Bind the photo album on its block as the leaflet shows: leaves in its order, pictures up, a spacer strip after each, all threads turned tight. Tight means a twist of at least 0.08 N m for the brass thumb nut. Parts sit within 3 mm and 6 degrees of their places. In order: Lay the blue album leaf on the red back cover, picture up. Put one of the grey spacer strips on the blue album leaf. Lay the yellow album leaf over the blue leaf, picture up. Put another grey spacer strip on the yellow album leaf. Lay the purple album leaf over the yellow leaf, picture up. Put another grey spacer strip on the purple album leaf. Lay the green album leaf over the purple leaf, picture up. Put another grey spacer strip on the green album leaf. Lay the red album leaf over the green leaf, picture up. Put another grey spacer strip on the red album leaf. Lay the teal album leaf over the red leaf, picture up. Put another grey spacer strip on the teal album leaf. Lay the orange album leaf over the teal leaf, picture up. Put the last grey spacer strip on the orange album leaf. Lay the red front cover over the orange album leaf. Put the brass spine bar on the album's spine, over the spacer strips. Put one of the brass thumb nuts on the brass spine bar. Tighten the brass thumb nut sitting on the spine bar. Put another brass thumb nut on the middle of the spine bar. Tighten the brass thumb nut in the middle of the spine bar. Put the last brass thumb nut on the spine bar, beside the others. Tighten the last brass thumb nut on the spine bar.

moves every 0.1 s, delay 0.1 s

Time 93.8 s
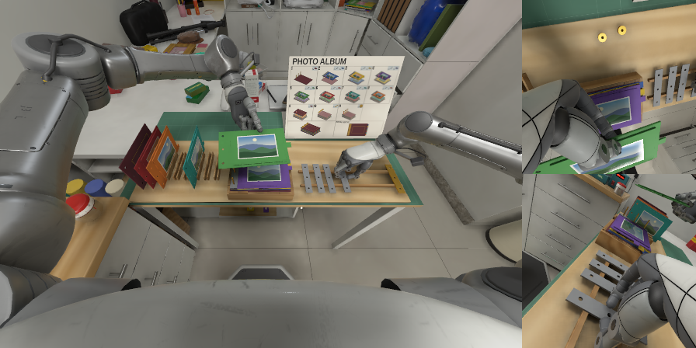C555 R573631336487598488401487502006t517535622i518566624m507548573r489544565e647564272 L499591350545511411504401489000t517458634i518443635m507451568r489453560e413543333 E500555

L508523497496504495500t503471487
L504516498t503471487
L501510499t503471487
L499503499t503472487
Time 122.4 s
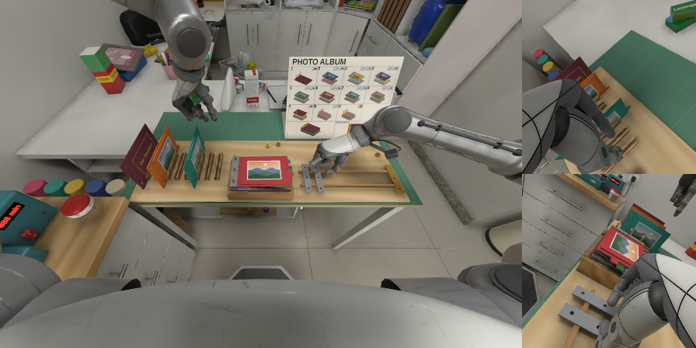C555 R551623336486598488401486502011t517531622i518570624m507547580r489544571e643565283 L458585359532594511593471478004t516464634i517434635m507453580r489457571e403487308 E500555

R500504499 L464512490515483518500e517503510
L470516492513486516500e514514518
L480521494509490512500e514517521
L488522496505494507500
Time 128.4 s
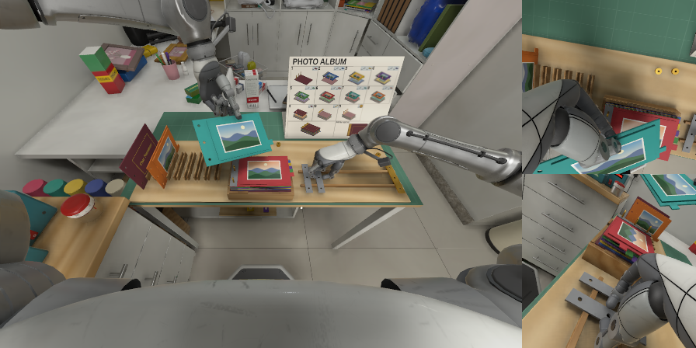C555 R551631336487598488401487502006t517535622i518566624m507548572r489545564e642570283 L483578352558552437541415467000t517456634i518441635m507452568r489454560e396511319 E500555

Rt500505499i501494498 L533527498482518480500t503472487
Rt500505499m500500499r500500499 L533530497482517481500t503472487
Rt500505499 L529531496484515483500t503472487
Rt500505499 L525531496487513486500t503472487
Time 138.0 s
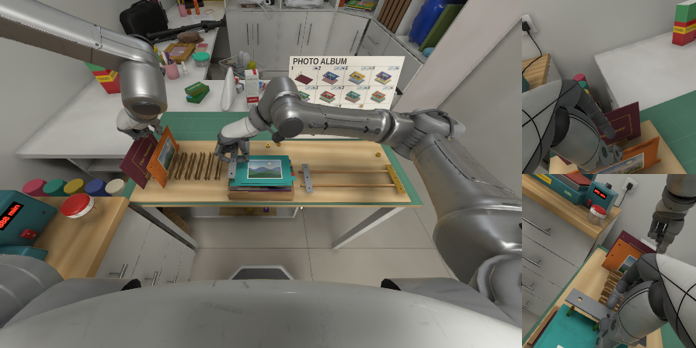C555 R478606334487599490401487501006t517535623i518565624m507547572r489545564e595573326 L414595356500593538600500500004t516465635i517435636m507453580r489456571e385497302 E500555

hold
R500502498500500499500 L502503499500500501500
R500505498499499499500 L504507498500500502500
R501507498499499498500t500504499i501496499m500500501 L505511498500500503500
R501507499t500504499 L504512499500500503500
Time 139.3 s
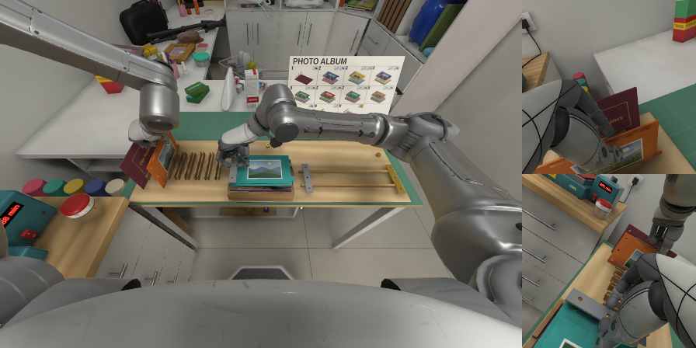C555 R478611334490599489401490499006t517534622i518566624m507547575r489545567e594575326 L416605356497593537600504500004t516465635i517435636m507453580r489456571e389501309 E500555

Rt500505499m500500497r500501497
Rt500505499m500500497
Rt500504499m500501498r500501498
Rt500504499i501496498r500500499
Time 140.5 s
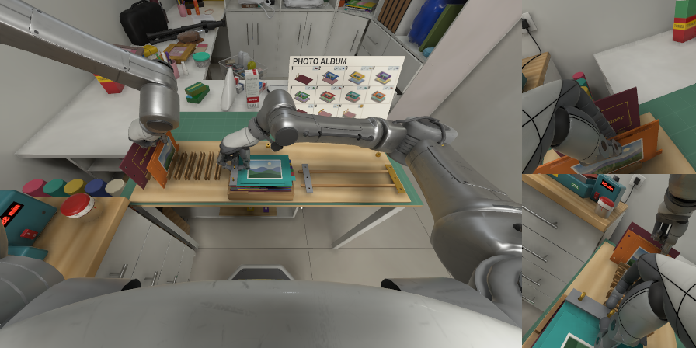C555 R478614334489599489401489498005t517535622i518566624m507547574r489545566e594577325 L416605356497593537600504500000t517459635i517440636m507453580r489456571e389501309 E500555

Rt500503499i501495498r500500499 Lt504469485i506530484m500500496
Rt500504499 Lt503471486i505529485r500500497
Rt500505499m500501498r500501498 Lt503471486m500500497r500500497
Rt500503499i501496498 L501497499t503472486m500500497r500500497
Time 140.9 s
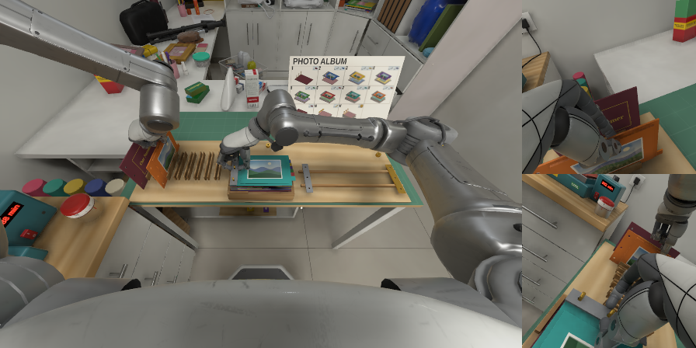C555 R478614334489599489401489498005t517535622i519566624m507547573r489545565e594577325 L416605356497593537600504500000t517457634i518441635m507453576r489456568e389502309 E500555

Rt500501500i500499500m500499500r500500501 L501489499t503472486m500500497r500500497
Rt500499500i500501500m500499501 L501479499t503472487i505529485m500500497r500499497
R501498499 L501465499t503472487m500500497r500499497e496481484
R501497499t500498500i500501500 L501453499t503472487m500500497r500499497e495476478
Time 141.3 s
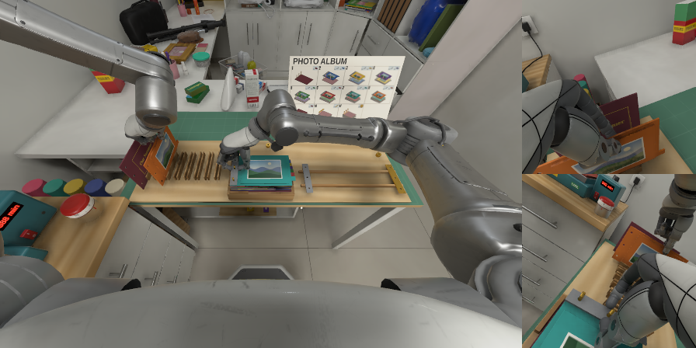C555 R478614334489599489401489498006t517535622i519566624m507547573r489545566e594577325 L416599356497593537600504500000t517457634i518441635m507453572r489456564e388499307 E500555

R501492499t500498500i500503500m500500501 L501442499t503472486m500500497r500499497e492474472
R501487498t499497500i499504500m500500504r500499503 L502436499499500500500t504472486m500499498e491476469
R503476499t500498500m500500505r500499504 L507435499497503497500t504472486m500499498r500499499e491479469
R509468499m500500505r500499504 L515441499494506494500t504472487m500499499
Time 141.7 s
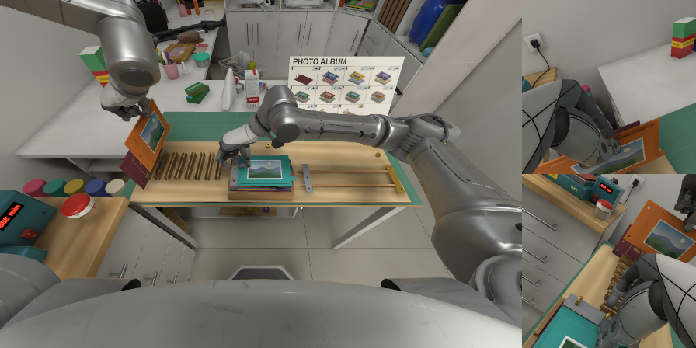C555 R478611334489599489401489498010t517532622i518570624m507547575r489544567e594575326 L416576356497593537600503499000t517457634i518441635m507453569r489454561e385489295 E500555

R529470500499501501500r500500503 L527461499489512489500t504472487m500499499
R551482501499502501500i500499499m500500502 L538483499485516484500t504472487
R565496502499502501500 L544501499482518481500t504472487
R567506502 L545509500482519481500t504472487
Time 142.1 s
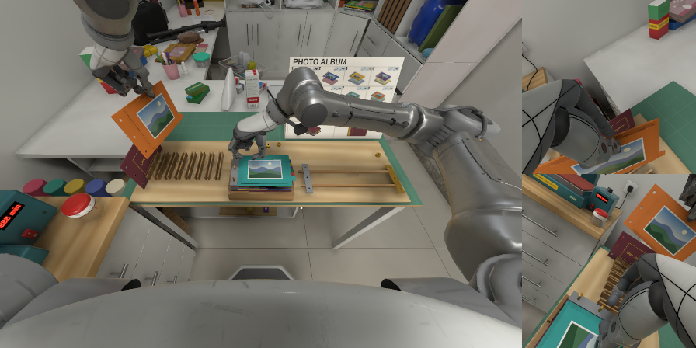C555 R492601334488599489401487500011t517531622i518570624m507546579r489544571e605568323 L429563355519596519597484483000t517457634i518441635m507451568r489454560e382486288 E500555

R566515502499501500500 L543515500482519480500t504472487e501517519
R564520501 L543517499482519480500t504472487e504519523
R563525501 L543518499483519480500t504472487e505524527
R561528501499500499500 L544519499483519480500t504472487e508528532
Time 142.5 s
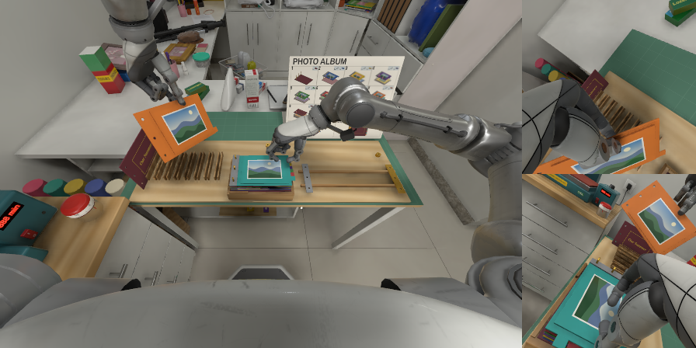C555 R519607335486598489401487502011t517531622i518570623m507546580r489544571e626566306 L448568354545588486582453467000t517457634i518442635m507451568r489454560e382492295 E500555

R552529501 L545520500482519479500t504472487e511532535
R540530501 L545521500482519479500t504472487e515536537
R526527500 L545522500482518479500t504472487e518540538
R515522499 L545522499482518480500t504472487
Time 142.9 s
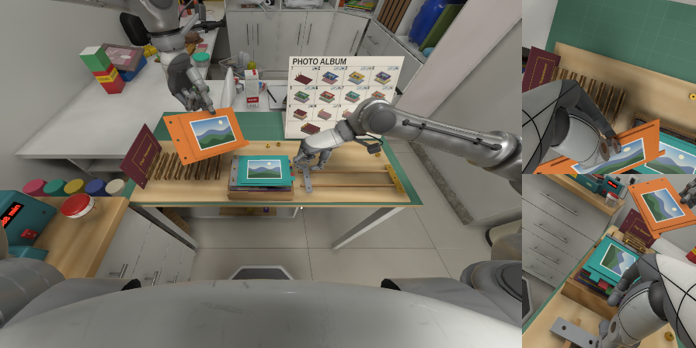C555 R538619336487598488401487502011t516531622i518570623m507546580r489544571e638566291 L466575352557566452556425464000t517457634i518442635m507451568r489454560e386503308 E500555

R506515499 L546522498482518480500t504472487
R502510499 L547523497482518480500t504472487
L547526497482518480500t504472487
L547529497482518480500t504472487e546559532
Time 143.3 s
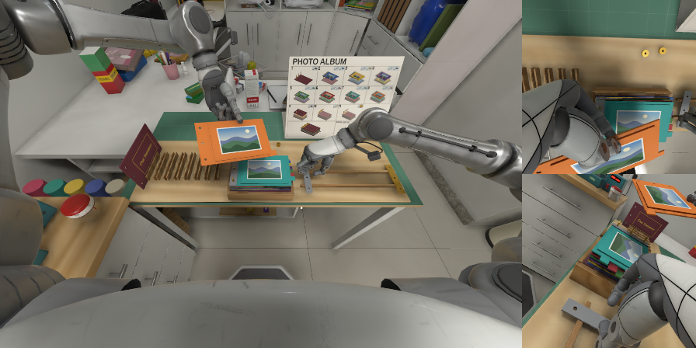C555 R541625336487598488401487502011t516531622i518570623m507546580r489544571e639569289 L485582351554534424524406475000t517457634i518442635m507451568r489454560e397521323 E500555

L542532496484515483500t504472487
L535534496487512486500t504472487
L524532496491508490500t504472487
R499499499 L514528496494505494500t504472487
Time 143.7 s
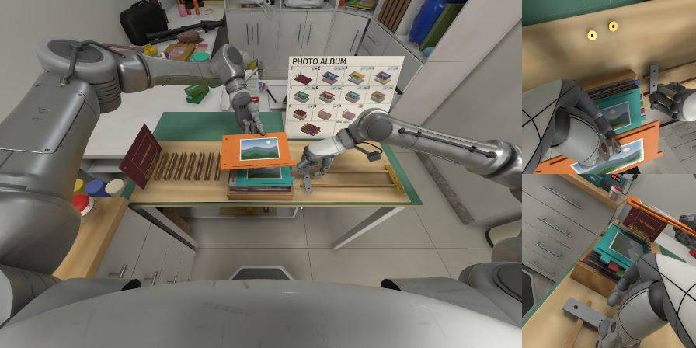C555 R541625336487598488401487502011t516531622i518570623m507546580r489544571e638569288 L501594350541506409499400493000t517457634i518442635m507451568r489454560e415543334 E500555

L506520497497502497500t504472487
L502513498t504472487
L500506499t504472487
Lt504472487
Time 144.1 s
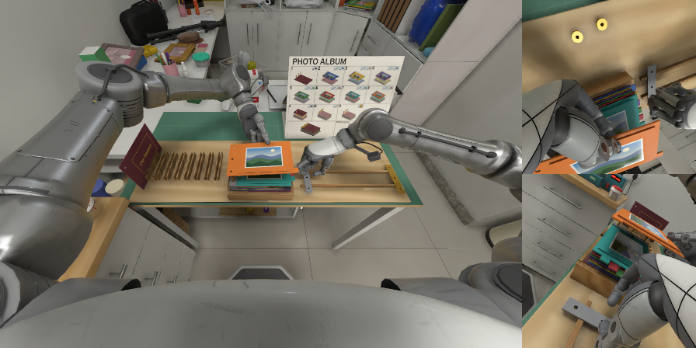C555 R541625336487598488401487502011t516531622i518570623m507546580r489544571e639569289 L503601349538501408495400497000t517457634i518442635m507451568r489454560e421553335 E500555

Lt504472487
Lt504472487
Lt504472487
Lt504472487
R498499499 L498499498t504472487
L497499498t504472487
R498499499 Lt504472487
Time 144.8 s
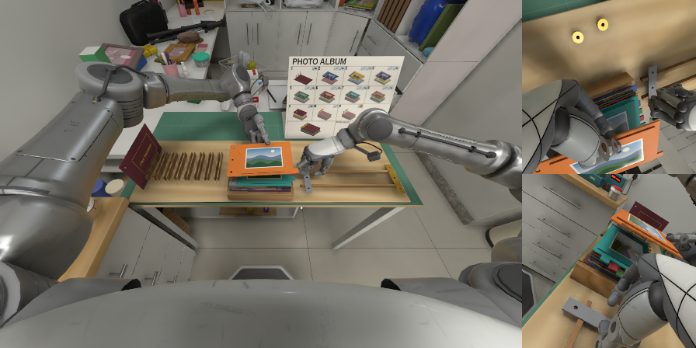C555 R540625336487598488401487502011t516531622i518570623m507546580r489544571e638569289 L503602349539501408495400497000t517457634i518442635m507451568r489454560e421553335 E500555

Lt504472487
Lt504472487
Lt504472487
Lt504472487
Lt504472487
Lt504472487
Lt504472487
Lt503472487
R499501499 L499500499t503472487
R499505500 L499503498500500499500t503472487
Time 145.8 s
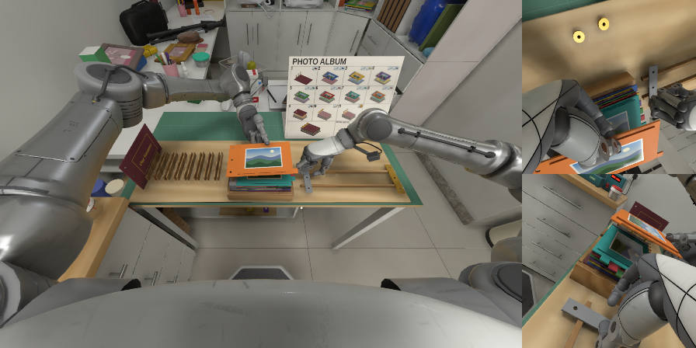C555 R540625336487598488401487502011t516531622i518570623m507546580r489544571e638569289 L503602349539501408495400497000t517457634i518442635m507451568r489454560e421553335 E500555

R499508500 L500506497501500498500t503472487
R499511500 L500508497501500497500t503472487
R499510499 L499508497501500497500t503472487
R499508499 L499508498t503472487
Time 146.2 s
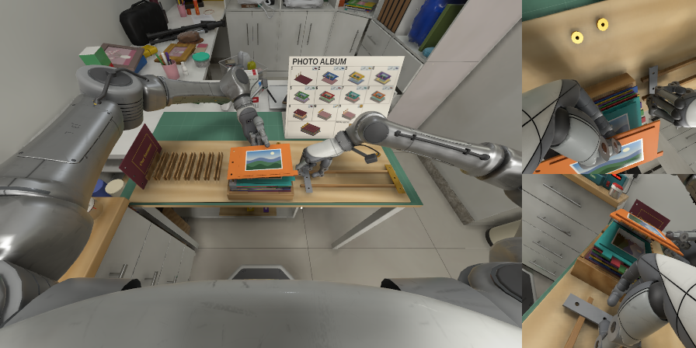C555 R540628336487598488401487502011t516531622i518570623m507546580r489544571e638571289 L503604349538501408493400496000t517457634i518442635m507451568r489454560e420555335 E500555

R499505499 L499507498t503472487
L499506498t503472487
L499503499t503472487
L499501499t503472487
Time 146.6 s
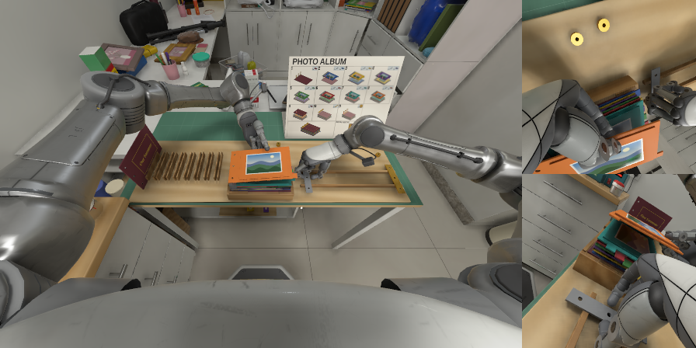C555 R540631336487598488401487502011t516531622i518570623m507546580r489544571e637573289 L503607348539501408491400496000t517457634i518442635m507451568r489454560e420557335 E500555

Lt503472487
Lt503472487
Lt503472487
Lt503472487
Lt503472487
Lt503472487
Lt503472487
Rt500503500i500497500 L499500499t503472487
Rt500502500i500499500 L500502498t503472487
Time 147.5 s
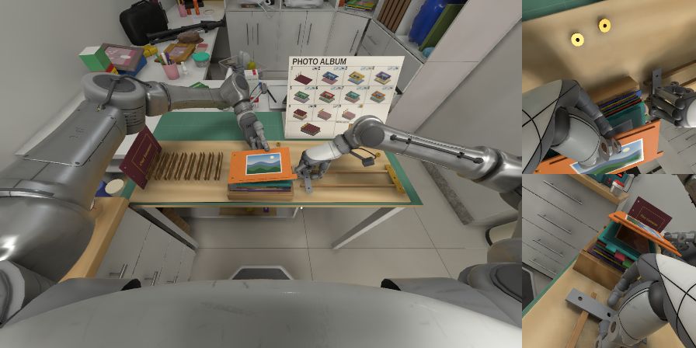C555 R540631336487598488401487502011t517531622i518570623m507546580r489544571e637573289 L503608349539501408491400496000t517457634i518442635m507451568r489454560e420558335 E500555

Rt500508498i501493498m500501499r500500499 L500505498t503472487
Rt500502500i500498500m500501501r500499500 L500506498t503472487
Rt500504499i500497499 L499505499t503472487e504503500
Rt501509497i502491496m500500498r500500498 L499503499t503472487e505501501
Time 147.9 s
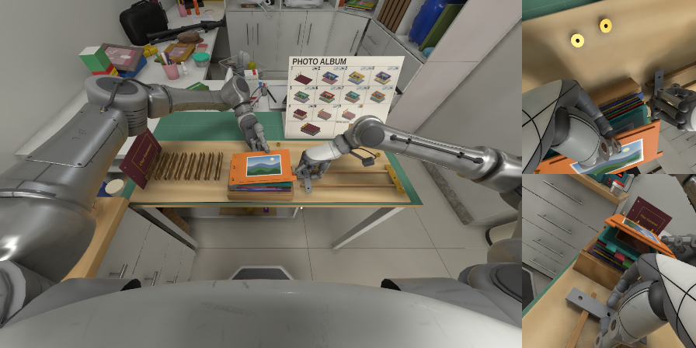C555 R540631336487598488401487502006t517535622i518567623m507547579r489543571e637573289 L503610348538501408491400496000t517457634i518442635m507451568r489454560e421559334 E500555

Rt501514495i502486493m500500496r500500497 Lt503472487
Rt501513496i503487494 Lt503472487
Rt501512496m500500497r500500497 Lt503472487
Rt501512496m500500497r500500497 Lt503472487
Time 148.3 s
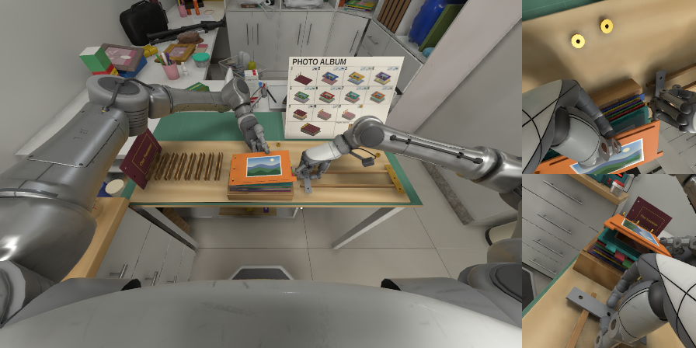C555 R540631336487598488401487502005t517536622i519567623m507547576r489543568e637573289 L503611348538501408491400496000t517457634i518442635m507451568r489454560e421559335 E500555

Rt500511497i501488495m500500497r500500497 Lt504472487
Rt501509497m500500497r500501497 Lt502484494i503517493
Rt501509497i501489495m500500497r500501497 Lt500498500i500502500
Rt501508497m500500497r500501497 L501500500t500501500i500499500
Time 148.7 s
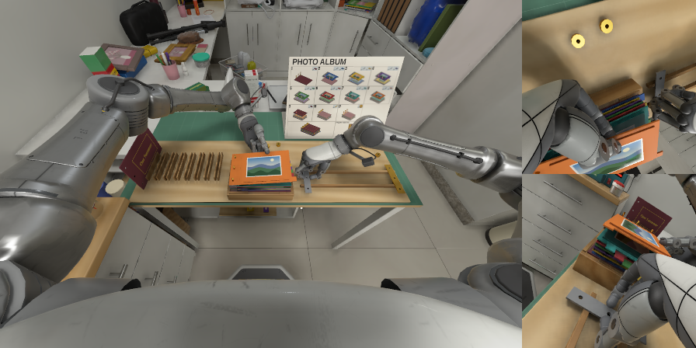C555 R540631336487598488401487502005t517537622i518567624m507547572r489544564e637573289 L503611349539501408491400496000t517457634i518441635m507451568r489454560e421559335 E500555

Rt501507498i502490496m500500497r500501497 L503500502
R499497499t500507498m500501497 L506499505t500500499i500499499
R500493499t500507498r500501499 L509498509t500500499
R500485499t500507498i501491496r500502499 L508497514t500504499i500496499
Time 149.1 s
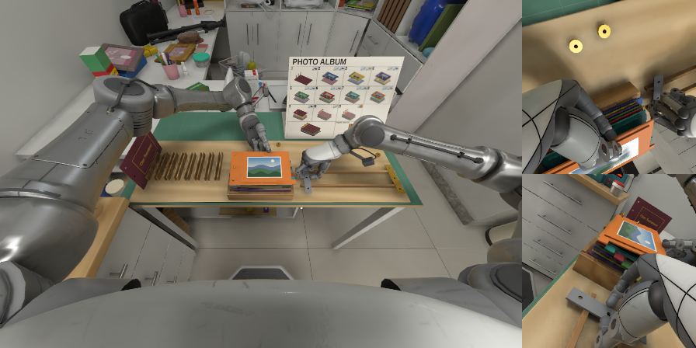C555 R540631336487598488401487502005t517537622i519567624m507548569r489545561e638573289 L505611350539501408491400496000t517459634i517440635m507451568r489454560e424560335 E500555

R499476499t500506498i501492496e502487503 L499496518t499505500i499494500m500502504r500502505
R497466499t500505498e502481505 L489489518502497502500m500501504r500501506
R493457499e500478508 L482476516507492507500i499498501m500501508r500501506
R485453499t500505499 L480463513511487512500t500501501r500501506
